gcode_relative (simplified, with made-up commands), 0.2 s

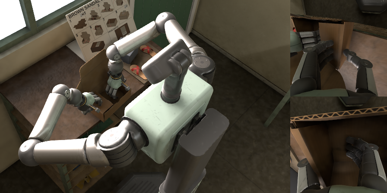R 475 -175 861, 0 -6 -100, -6 100 -6, 53, tips 0 -42 145, 23 27 145, 0 29 145, -23 28 145. L 462 8 928, 4 -50 -86, -5 86 -50, 26, tips 0 22 145, 23 -22 148, 0 -22 147, -23 -21 147. Base. Camera -274 608 2348, 34 -47 -81, -74 -67 8

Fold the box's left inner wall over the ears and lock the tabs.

T1 G91 G1 X0.0 Y0.0 Z0.0 A0.0 B0.0 C0.0 S52.9
T2 G91 G1 X0.3 Y-1.9 Z-1.7 A5.5 B0.3 C0.0 S22.5
T2 M100 (middle) 0.0 1.2 -0.5
T2 M100 (ring) 0.0 1.4 0.1
